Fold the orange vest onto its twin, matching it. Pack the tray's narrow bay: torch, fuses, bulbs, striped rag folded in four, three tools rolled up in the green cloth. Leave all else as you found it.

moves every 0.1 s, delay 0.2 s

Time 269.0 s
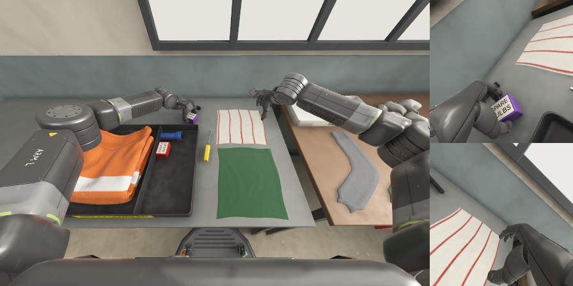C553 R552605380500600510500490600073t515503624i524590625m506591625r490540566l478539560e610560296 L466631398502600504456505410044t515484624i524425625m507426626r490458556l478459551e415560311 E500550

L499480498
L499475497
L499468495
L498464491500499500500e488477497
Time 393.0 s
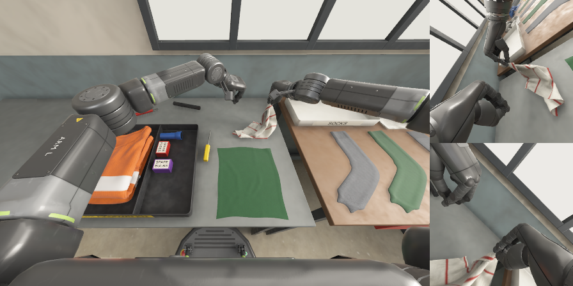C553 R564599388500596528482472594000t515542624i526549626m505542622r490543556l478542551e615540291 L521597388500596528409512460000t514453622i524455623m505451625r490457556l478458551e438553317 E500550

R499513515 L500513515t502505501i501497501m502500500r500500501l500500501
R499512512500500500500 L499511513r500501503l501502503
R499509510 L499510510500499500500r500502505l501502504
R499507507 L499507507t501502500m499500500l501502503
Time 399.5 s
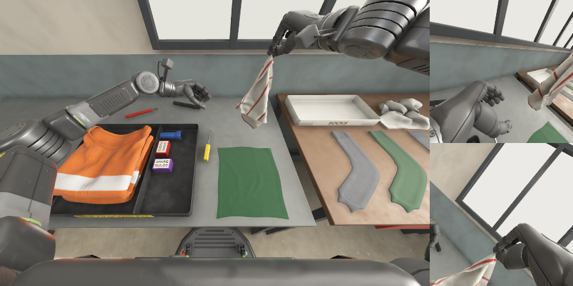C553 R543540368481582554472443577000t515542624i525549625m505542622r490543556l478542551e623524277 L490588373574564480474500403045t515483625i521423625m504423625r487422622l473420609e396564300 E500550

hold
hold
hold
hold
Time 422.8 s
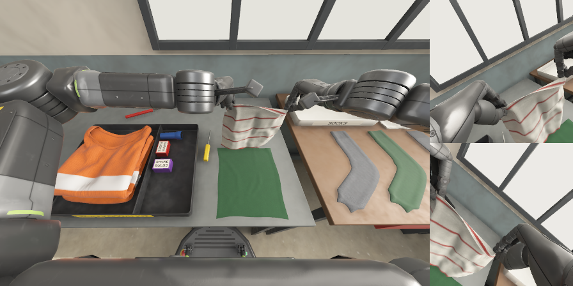C553 R562574348495595531487469594000t515542624i526550626m505542622r490543556l478542551e632535263 L513572348530592526487531406000t515457624i522449626m504453625r487453622l473451609e415538312 E500550

hold
hold
hold
hold
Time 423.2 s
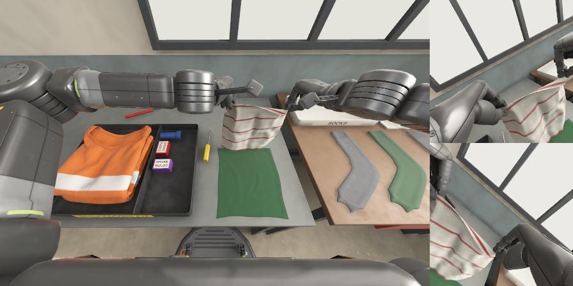C553 R562574348495595531487469594000t515542624i526550626m505542622r490543556l478542551e632535263 L513572348530592526487531406000t515457624i522449626m504453625r487453622l473451609e415538312 E500550

hold
hold
hold
hold
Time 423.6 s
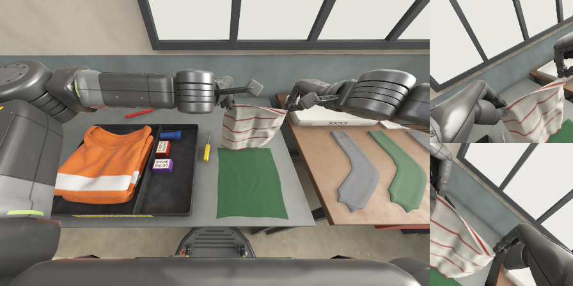C553 R562574348495595531487469594000t515542624i526550626m505542622r490543556l478542551e632535263 L513572348530592526487531406000t515457624i522449626m504453625r487453622l473451609e415538312 E500550

hold
hold
hold
hold
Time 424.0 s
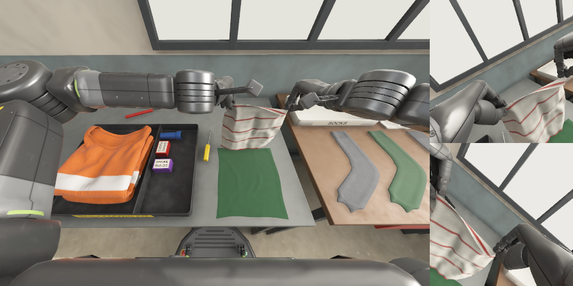C553 R562574348495595531487469594000t515542624i526550626m505542622r490543556l478542551e632535263 L513572348530592526487531406000t515457624i522449626m504453625r487453622l473451609e415538312 E500550

hold
hold
hold
hold
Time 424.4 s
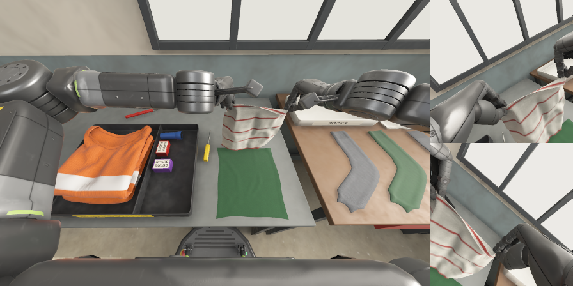C553 R562574348495595531487469594000t515542624i526550626m505542622r490543556l478542551e632535263 L513572348530592526487531406000t515457624i522449626m504453625r487453622l473451609e415538312 E500550

hold
hold
hold
hold
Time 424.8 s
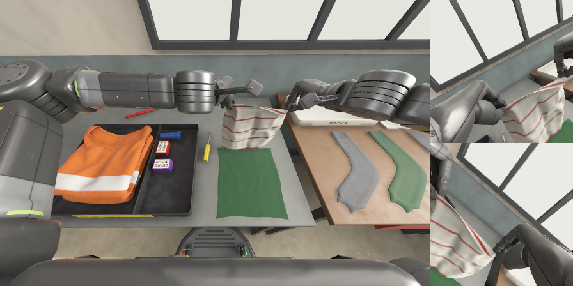C553 R562574348495595531487469594000t515542624i526550626m505542622r490543556l478542551e632535263 L513572348530592526487531406000t515457624i522449626m504453625r487453622l473451609e415538312 E500550

hold
hold
hold
hold
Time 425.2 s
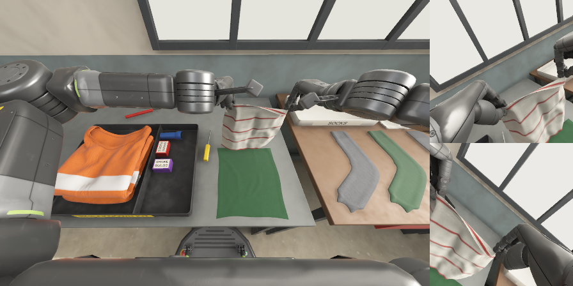C553 R562574348495595531487469594000t515542624i526550626m505542622r490543556l478542551e632535263 L513572348530592526487531406000t515457624i522449626m504453625r487453622l473451609e415538312 E500550

hold
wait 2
R499499496 L499499497
R499499493499500499500 L499499494498500501500
R499498490497500499500 L499499490497500501500
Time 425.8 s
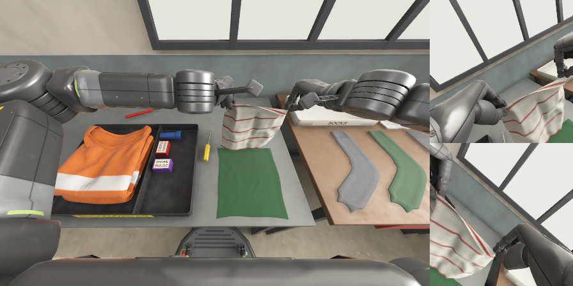C553 R562574348495595531487469594000t515542624i526550626m505542622r490543556l478542551e632535263 L513572348530592526487531406000t515457624i522449626m504453625r487453622l473451609e415538312 E500550

R499498488496500499500 L499498487496500501500
R499499484495500499500 L499499484495500501500
R499499482494500499500 L500499481494501501500e502494500
R499499481493500499500 L500500480493501501500e502494500
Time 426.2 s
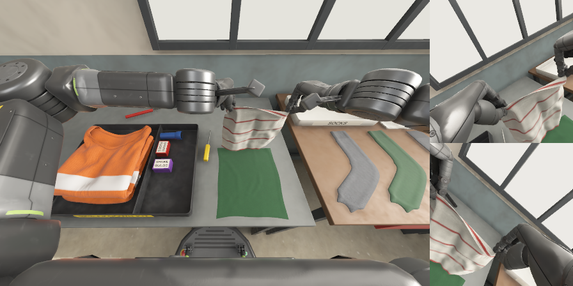C553 R562574344496596528487472595000t515542624i526550626m505542622r490543556l478542551e632535262 L512572345529593523487528405000t515457624i522449626m504453625r487453622l473451609e415537312 E500550

R499500481492500499500 L499500481493500501500e503494500
R499501481492500498500 L499502481493500501500e503495500
R499503482493500499500 L499503483493500501500e503499501
R499508487495500499500 L499508488494500501500e504502501
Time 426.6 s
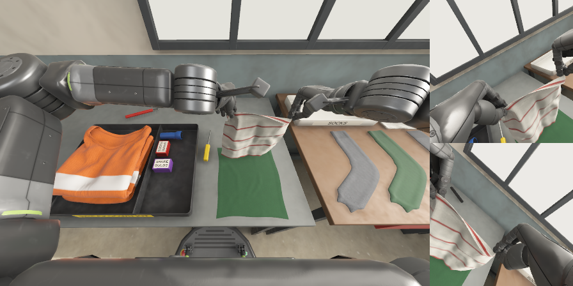C553 R562575337497598519487481597000t515542624i526550626m505542622r490543556l478542551e633535260 L513572337528595514486519403000t515457624i522449626m504453625r487453622l473451609e416535312 E500550

R500514494496500499500 L499514495
R500516502 L499516501
R499518506 L499518506
R498515510501500500500 L498515510501500500500
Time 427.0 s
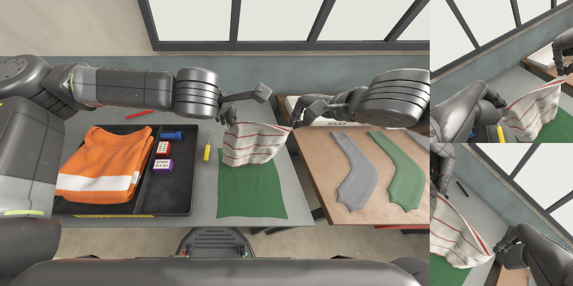C553 R563578332499599511486489598000t515542624i526550626m505542622r490543556l478542551e633535260 L513576332527596507486511402000t515457624i522449626m504453625r487453622l473451609e417536313 E500550

R498512513503499500500 L498513513502500500500
R498510515505499501500 L497510515504500499500
R498508515506500501500 L497509515505500499500
R498507516506500501500 L497507516506500499500
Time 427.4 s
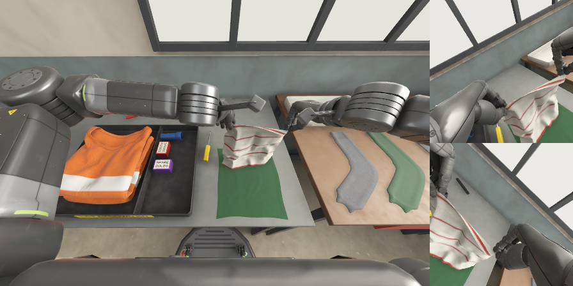C553 R562585336499599512486488598000t515542624i526550626m505542622r490543556l478542551e633536262 L513583336527596508486512402000t515457624i522449626m504453625r487453622l473451609e417541313 E500550

R497506517505500500500 L497505517505500499500
R497504518505500500500 L497504518505500499500
R497502518504500501500 L497503518504500499500e498502500
R497502518504500501500e495497510 L497503518504500499500
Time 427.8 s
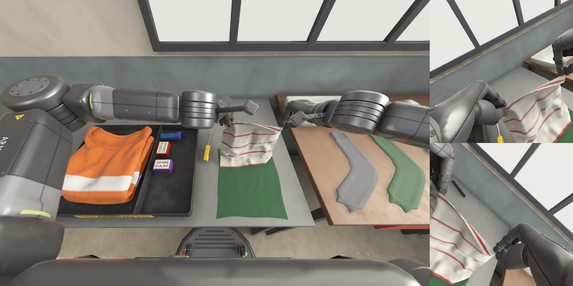C553 R562589344498598520486480597000t515542624i526550626m505542622r490543556l478542551e631538267 L512587344528595515486520403000t515457624i522449626m504453625r487453622l473451609e415546313 E500550

R497502517503500500500 L497502518503500499500
R497500518503500500500 L496500518503500500500
R497501517503500500500 L496501517503500500500
R497501518503500500500 L496501517
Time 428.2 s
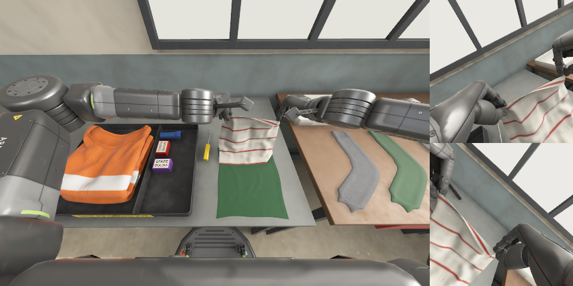C553 R561589350497597524486476596000t515542624i526550626m505542622r490543556l478542551e630536269 L511587350529594519486524404000t515457624i522449626m504453625r487453622l473451609e414545312 E500550

R497501518503501500500 L496501518502500499500
R496500518 L496500518502500499500
R496499517502500501500 L496500518502500499500e501500500
R497499515 L497499516502500500500
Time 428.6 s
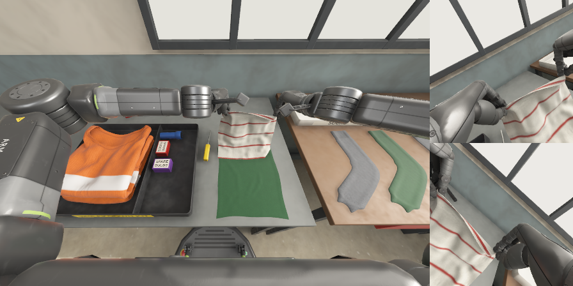C553 R560590359497596527486472595000t515542624i526550626m505542622r490543556l478542551e626536276 L510588359529593522486527405000t515457624i522449626m504453625r487453622l473451609e414547312 E500550

R497499513 L498499513
R498499510 L498499509
R498499507501500500500 L497499506
hold
